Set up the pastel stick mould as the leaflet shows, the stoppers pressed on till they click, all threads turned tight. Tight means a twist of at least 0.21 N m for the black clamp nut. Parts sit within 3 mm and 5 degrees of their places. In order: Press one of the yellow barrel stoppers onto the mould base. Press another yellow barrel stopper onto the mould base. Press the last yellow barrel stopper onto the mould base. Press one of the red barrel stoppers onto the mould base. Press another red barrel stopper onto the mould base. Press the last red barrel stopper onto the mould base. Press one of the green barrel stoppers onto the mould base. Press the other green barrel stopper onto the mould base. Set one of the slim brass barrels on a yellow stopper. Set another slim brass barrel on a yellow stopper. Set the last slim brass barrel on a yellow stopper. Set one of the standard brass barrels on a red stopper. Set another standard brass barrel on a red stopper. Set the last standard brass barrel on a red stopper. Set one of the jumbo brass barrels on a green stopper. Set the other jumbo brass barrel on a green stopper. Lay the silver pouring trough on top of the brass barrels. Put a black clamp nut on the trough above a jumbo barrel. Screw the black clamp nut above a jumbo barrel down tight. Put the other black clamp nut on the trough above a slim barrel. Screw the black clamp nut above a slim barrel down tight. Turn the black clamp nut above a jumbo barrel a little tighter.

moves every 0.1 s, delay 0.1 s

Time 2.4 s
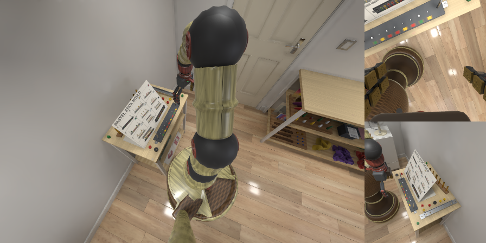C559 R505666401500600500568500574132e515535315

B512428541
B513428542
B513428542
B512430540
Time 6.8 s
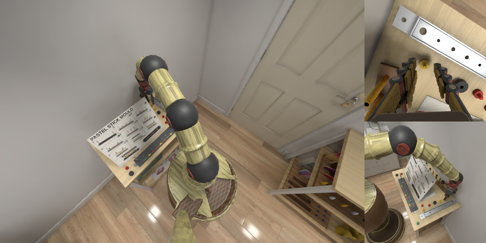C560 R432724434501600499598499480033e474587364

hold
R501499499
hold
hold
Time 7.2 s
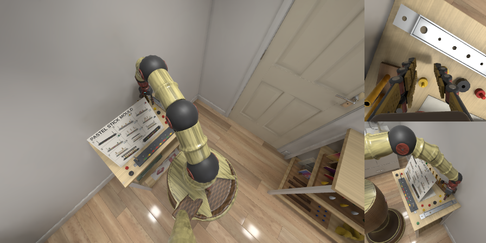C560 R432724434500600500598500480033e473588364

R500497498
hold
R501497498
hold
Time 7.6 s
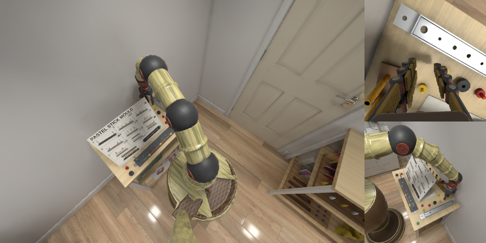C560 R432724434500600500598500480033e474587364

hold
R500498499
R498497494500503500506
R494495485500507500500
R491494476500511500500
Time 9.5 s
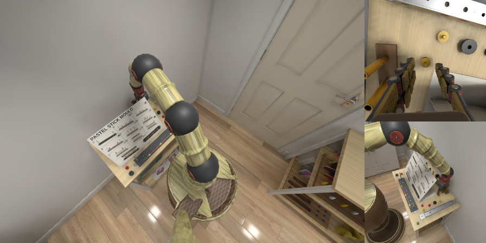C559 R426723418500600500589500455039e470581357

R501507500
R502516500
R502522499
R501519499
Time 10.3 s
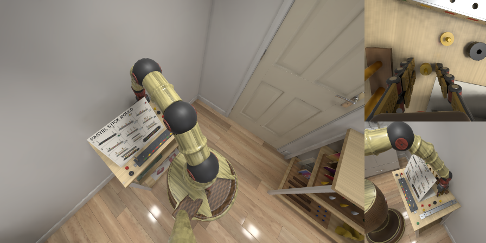C560 R426733419500600500589500455039e469587359

hold
hold
hold
hold
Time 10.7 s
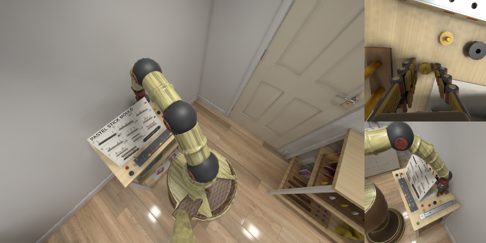C559 R426732418500600500589500455029e468587359

hold
hold
hold
hold
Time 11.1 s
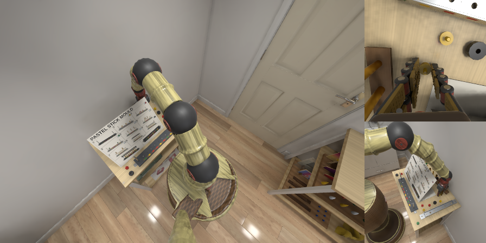C559 R426732418500600500589500455021e468587359

hold
hold
R501494499
R501489499
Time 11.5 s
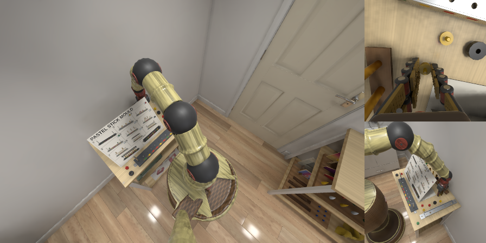C559 R426732418500600500589500455021e468587359

R500483499
R501481499
R500486499
hold
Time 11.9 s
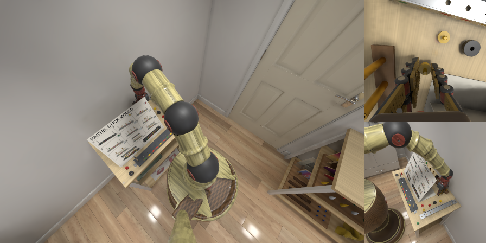C559 R426726419500600500589500455021e470583358

hold
hold
R503487507500502500500
R507475514500505500500
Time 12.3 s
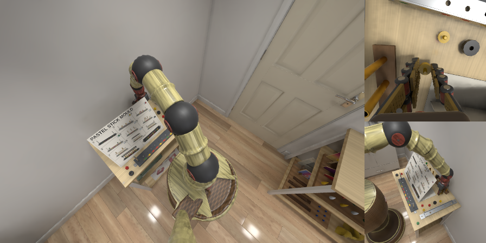C559 R426726418500600500589500455021e470583357

R514459515500508501500
R521453507500510500500
R528452494500510500500
R534459481500509499500
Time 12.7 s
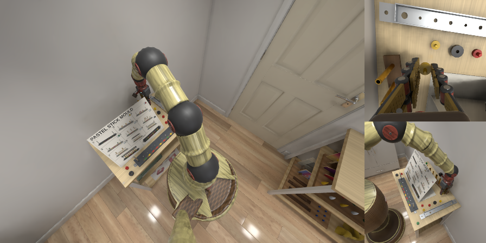C560 R432710423499600500583501444021e475575355

R540474471500507499500
R544486465499504499500
R546497462499503499500
R545501461
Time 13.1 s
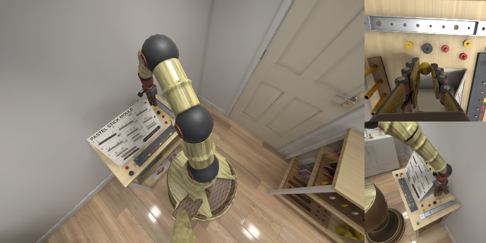C559 R449701412500600500578501438021e485560347

R542505458499502499500
R537507455499502500500
R525511450
R512516447500501499500
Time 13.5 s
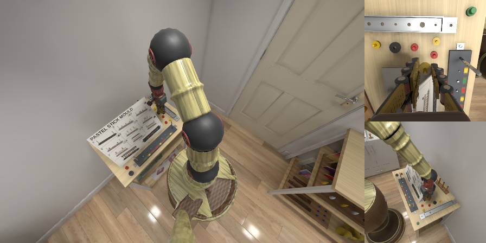C559 R465704395499600500576501435021e494553338

R498520446500501499500
R489523447
R485524448499501500500
R484524449
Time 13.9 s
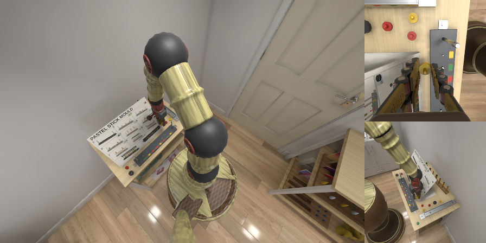C559 R463713374501600501575500434021e492552332

R484523450500501501500
R486523452
R489519462
R492513473
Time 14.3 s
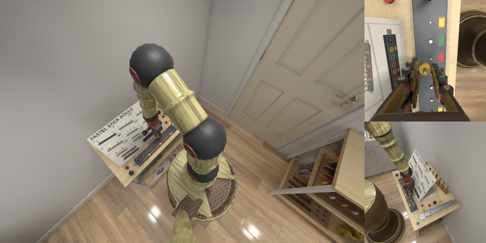C559 R457723354501600501575500433021e483555327

R496506487499501501500
hold
hold
hold
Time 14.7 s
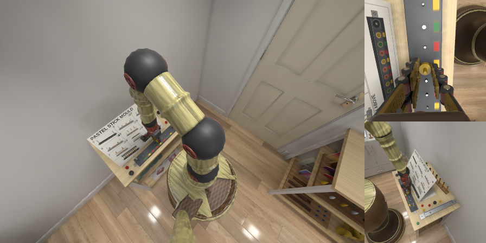C559 R455726349500600500574500433021e479558326

hold
hold
R501499500
hold
hold
R501499500
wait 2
R502499500
R503500500
R503502499
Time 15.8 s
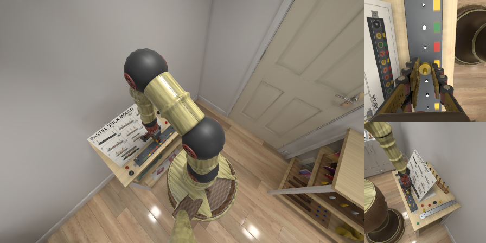C559 R455726349500600500574500433021e479558326

R502505499
R501506500
R500505500
R501502500
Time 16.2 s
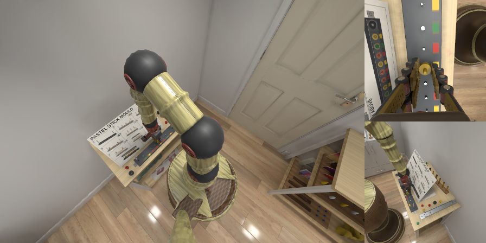C559 R456728349500600500574500433021e478559327

hold
hold
R501501500
R501503500
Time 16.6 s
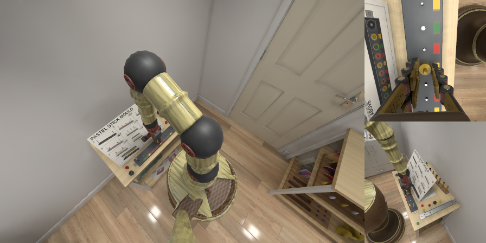C559 R456729349500600500574500433021e477560328

R501505500
R501506500
R501507500
hold
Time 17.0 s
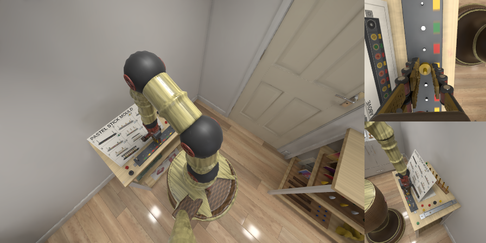C559 R455729350500600500574500433021e476561329

R501507500
hold
hold
R501503500
R501499500
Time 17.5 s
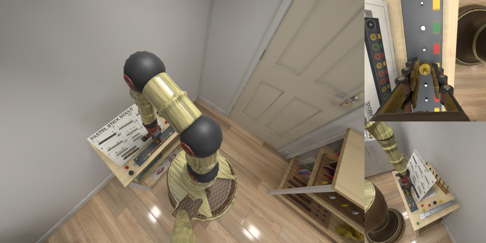C559 R455730350500600500574500433021e476561329

R501498500
R501497500
R501496500
hold
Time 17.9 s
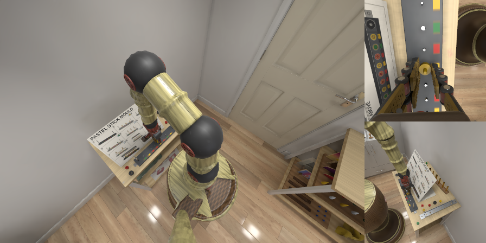C559 R456730349500600500574500433021e477560328

hold
R501497500
R501498500500500500515
hold
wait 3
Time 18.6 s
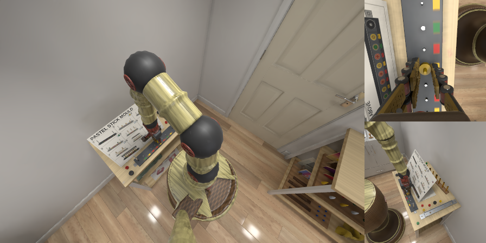C559 R456730349500600500574500433021e477560328

hold
hold
hold
R501498500
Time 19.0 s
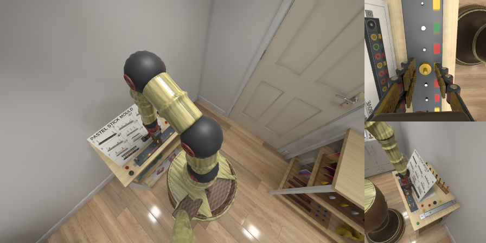C559 R456729349500600500574500433036e477560328

R504490503500499500500
R506481509500498500503
R510473521500496501500
R513470532500495500500
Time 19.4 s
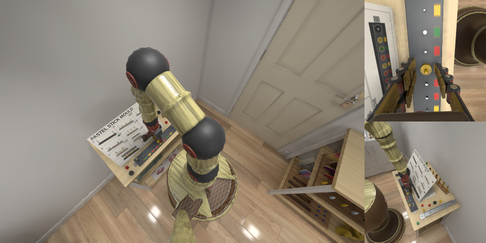C559 R457725351500600500575500434036e480558327

R512470541500494500500
R510471544500494500500
R509472545500494500500
R510473545500494499500
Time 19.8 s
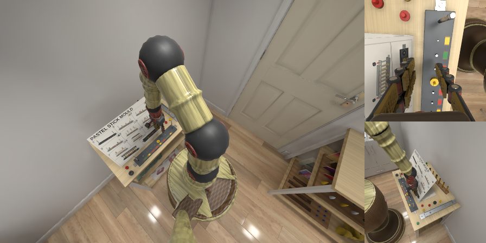C559 R461713368499600500581501441039e489552328

R514478545500494499500
R518486545501493499500
R522503541501494499500
R522520536501495499500
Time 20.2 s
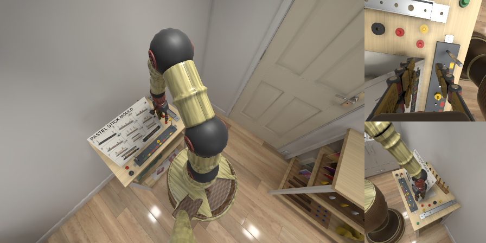C559 R467706386499600500586500449039e495550333

R519534528500496500500
R515539521500496500500
R511534513501497500500
R507524508
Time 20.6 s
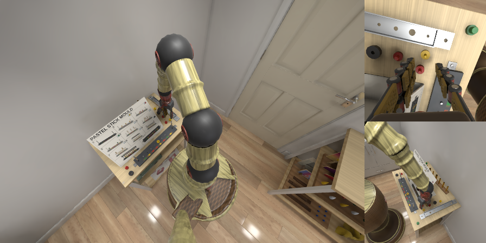C559 R475719397500600498589500454039e496560346

R503511503
hold
hold
hold
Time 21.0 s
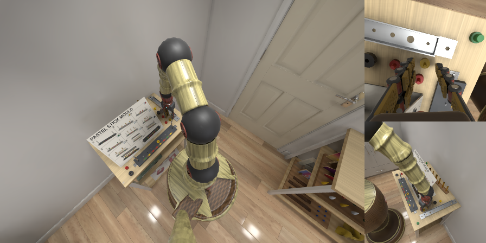C559 R476724399500600500589500454039e496564350

hold
hold
hold
R500499498
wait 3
R499507499
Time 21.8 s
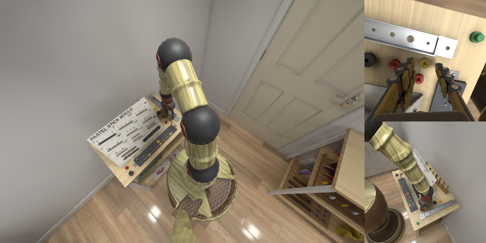C559 R476724399500600500589500454039e495564350

R499515499
R500520499
R500517500
R501510498
